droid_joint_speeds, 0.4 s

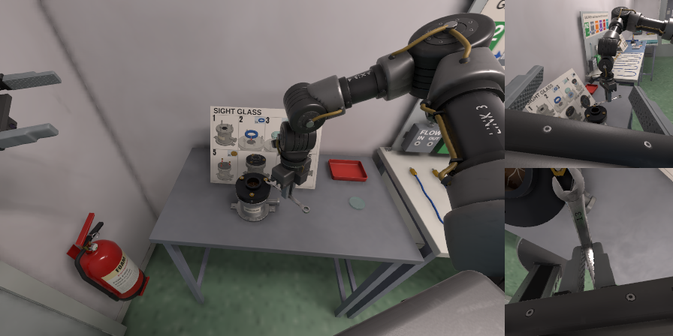R joints 113 34 -126 114 -62 8 -35, 486 -270 141, 0 0 -100, 35 -94 0, 12. L joints 65 41 -23 92 -63 41 -131, 554 181 476, 0 -100 4, -94 -1 -34, 110. Torso joints 754. Base. Camera 128 -28 635, 69 -25 -68, -34 -94 0

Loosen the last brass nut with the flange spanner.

[-0.01, -0.05, 0.01, -0.06, 0.00, 0.02, -0.01, 1.00, 0.00, 0.00, 0.00, 0.01, 0.00, 0.00, 0.01, 0.00, 0.000, 0.000, 0.000, 0.000]
